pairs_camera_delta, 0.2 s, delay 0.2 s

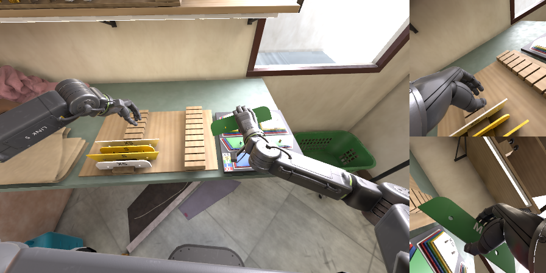R 128 -57 601, 7 -13 99, -32 -94 -10, 52, tips 13 7 105, 18 72 106, 3 72 105, -11 72 103, -23 69 91. L -246 -57 576, 27 63 72, 1 75 -66, 14, tips 12 -26 104, 20 -53 106, 5 -52 105, -8 -34 56, -18 -33 49. Base. Head 4 51. Camera 582, 0 -63 -78

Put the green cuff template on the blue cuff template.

R: position x=+47 y=+36 z=-6 rotation rx=-18.3 ry=-2.5 rz=+6.2 grip=-15 thumb thumb_x=+0 thumb_y=+12 thumb_z=-1 index index_x=+0 index_y=-6 index_z=+0 middle middle_x=+0 middle_y=-2 middle_z=+0 ring ring_x=+0 ring_y=-1 ring_z=-1 little little_x=+0 little_y=+0 little_z=+0 | L: position x=-93 y=+52 z=+8 rotation rx=+1.8 ry=-10.3 rz=+5.6 grip=+1 thumb thumb_x=+0 thumb_y=+0 thumb_z=+0 index index_x=+0 index_y=+0 index_z=+0 middle middle_x=+0 middle_y=+0 middle_z=+0 ring ring_x=+0 ring_y=+0 ring_z=-1 little little_x=+1 little_y=+0 little_z=+1 | base forward=+0 left=+0 turn_left=+0.0 | head pan=+0.1 tilt=+0.0
